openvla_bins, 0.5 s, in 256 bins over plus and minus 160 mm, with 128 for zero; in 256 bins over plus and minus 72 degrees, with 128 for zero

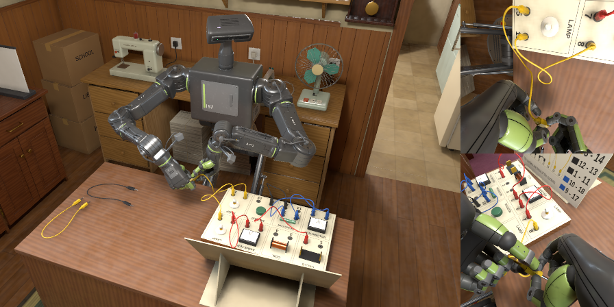R -144 108 1431, 42 32 85, 40 78 -48, 1, tips 18 34 106, 19 56 108, 6 45 63, -10 43 56, -22 41 51. L -129 90 1419, -79 59 15, -43 -38 -82, 11, tips 15 -28 124, 15 -66 125, 7 -43 74, -10 -41 66, -22 -39 60. Base. Camera 1827, 1 -82 -58

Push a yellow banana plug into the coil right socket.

128 128 128 128 128 128 0 128 128 128 128 128 128 128 128 128 128 128 128 128 128 128 128 128 128 128 128 128 6 127 124 128 128 134 128 128 128 128 128 128 128 128 128 128 128 128 128
